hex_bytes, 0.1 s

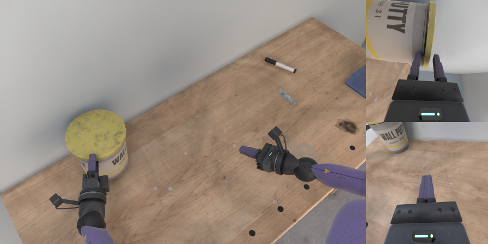R 180 813 504, -80 31 52, 55 1 84, 0. L -243 791 453, -13 0 99, 0 -100 0, 26. Camera 957, 0 80 60, 100 0 0

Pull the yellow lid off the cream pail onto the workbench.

800800800800800800FFF800800800800800800FFF
